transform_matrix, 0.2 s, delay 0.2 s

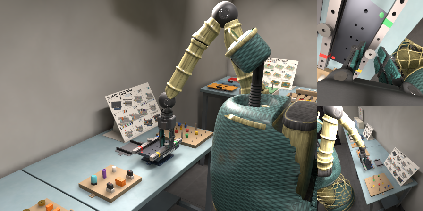R 499 -79 87, -1 0 -100, -98 -19 1, 35. Base. Camera -265 1153 783, 52 -79 -32, -83 -55 0
matrix: 0.188 -0.982 -0.006 0.499 -0.982 -0.188 0.003 -0.079 -0.004 0.006 -1.000 0.087; gripper: 0.035
base: 0.000 0.000 0.000

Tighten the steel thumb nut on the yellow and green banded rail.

matrix: 0.872 -0.490 -0.005 0.499 -0.490 -0.872 -0.003 -0.079 -0.002 0.005 -1.000 0.087
